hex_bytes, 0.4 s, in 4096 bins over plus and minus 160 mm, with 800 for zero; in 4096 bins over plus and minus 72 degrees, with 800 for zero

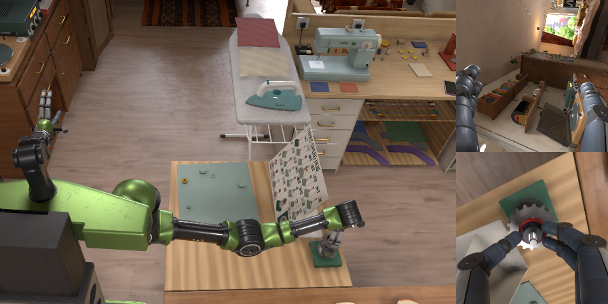R 491 1311 863, 0 100 -4, -26 -4 -96, 26, tips 0 -22 145, 12 21 146, -12 21 146. L -627 1082 1281, 3 -32 95, 1 95 32, 126, tips 0 75 145, 12 -74 147, -12 -74 147. Base. Camera 2203, 5 71 70, 100 -7 0

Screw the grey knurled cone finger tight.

7F87F98067F57FF673C868007F380280080080080080D801800800800800800800000800800800800800800800800800800800800
